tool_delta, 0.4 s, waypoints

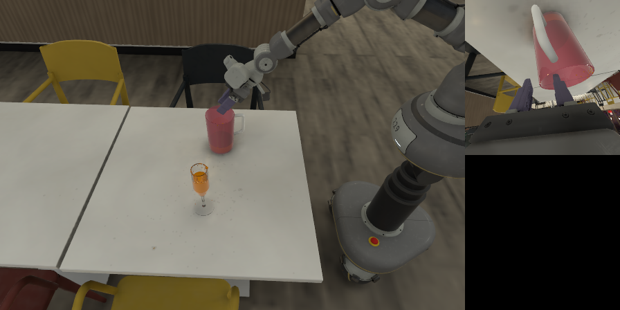R -36 630 801, -61 79 -1, -4 -5 -100, 42. Camera 1524, 0 74 67, 100 0 0

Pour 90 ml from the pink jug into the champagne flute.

R503500422500506494540
